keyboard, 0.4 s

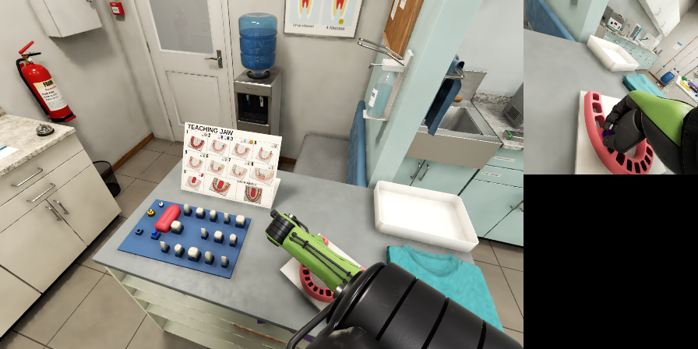R 152 722 404, 0 100 0, 98 0 19, 7, tips 13 35 124, 24 56 125, 5 57 125, -10 42 57. Base. Head -42 42. Camera 781, 0 67 74, 100 0 0

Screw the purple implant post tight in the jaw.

> q30 j1 z11 thumb 1 -4 0 index 0 5 0 middle 1 7 0 ring 0 -1 5
